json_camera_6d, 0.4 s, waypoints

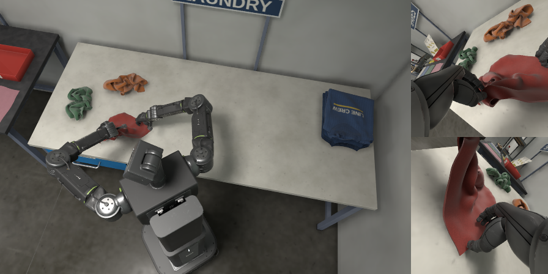R -366 -68 1862, -2 45 89, -94 -31 13, 45, tips 12 10 104, 18 68 106, 3 68 105, -11 68 102, -23 71 91. L -519 -28 1728, -2 45 89, 59 72 -36, 1, tips 14 -35 103, 18 -49 105, 4 -48 105, -10 -42 101, -23 -45 92. Base. Camera 2467, 2 -45 -89
{"right": {"position": [-0.366, -0.068, 1.862], "rotation": [-0.339, 0.834, -0.435, -0.941, -0.312, 0.135], "gripper": 0.045, "thumb": [0.012, 0.010, 0.104], "index": [0.018, 0.068, 0.106], "middle": [0.003, 0.068, 0.105], "ring": [-0.011, 0.068, 0.102], "little": [-0.023, 0.071, 0.091]}, "left": {"position": [-0.519, -0.028, 1.728], "rotation": [0.806, -0.519, 0.283, 0.591, 0.724, -0.356], "gripper": 0.001, "thumb": [0.014, -0.035, 0.103], "index": [0.018, -0.049, 0.105], "middle": [0.004, -0.048, 0.105], "ring": [-0.010, -0.042, 0.101], "little": [-0.023, -0.045, 0.092]}, "base": [0.000, 0.000, 0.000]}

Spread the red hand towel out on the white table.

{"right": {"position": [-0.366, -0.059, 1.878], "rotation": [-0.339, 0.835, -0.434, -0.941, -0.312, 0.135], "gripper": 0.046, "thumb": [0.013, 0.010, 0.104], "index": [0.018, 0.069, 0.106], "middle": [0.003, 0.069, 0.105], "ring": [-0.011, 0.069, 0.102], "little": [-0.023, 0.071, 0.091]}, "left": {"position": [-0.519, -0.028, 1.728], "rotation": [0.805, -0.521, 0.285, 0.593, 0.724, -0.352], "gripper": 0.000, "thumb": [0.015, -0.052, 0.095], "index": [0.017, -0.040, 0.101], "middle": [0.003, -0.043, 0.102], "ring": [-0.010, -0.042, 0.101], "little": [-0.023, -0.046, 0.092]}, "base": [0.000, -0.001, 0.001]}
